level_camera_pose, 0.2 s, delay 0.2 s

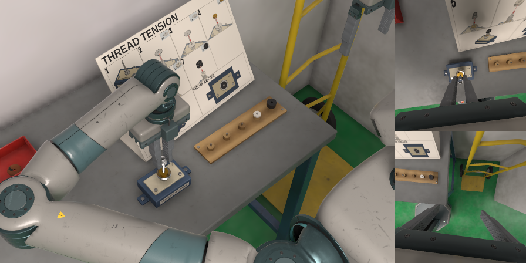R 421 857 963, 0 100 0, 81 0 59, 128. L -72 981 684, 0 100 0, 77 0 64, 19. Base. Camera 1097, 1 79 62, 100 -1 0
R605714491500600500581500559128 L482745421500600500577500564019 B500500500

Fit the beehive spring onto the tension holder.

L482751421500600500577500564000
